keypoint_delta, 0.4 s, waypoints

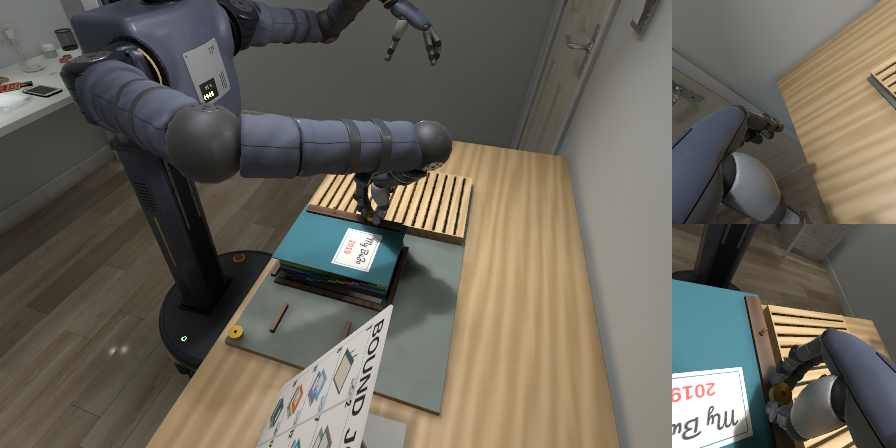R 62 483 584, 0 100 -1, -53 1 85, 15, tips 16 32 124, 23 60 125, 6 63 125, -10 40 60, -21 40 54. L 190 329 1038, 0 100 0, -96 0 29, 96, tips 15 12 123, 21 -106 124, 4 -106 125, -12 -107 122, -28 -104 102. Base. Camera 578, -1 65 76, 100 2 0

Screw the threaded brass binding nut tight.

R500500501478501510527500489t500518494i498492497m499489496r500501498l500501497 L500500500 B500500500
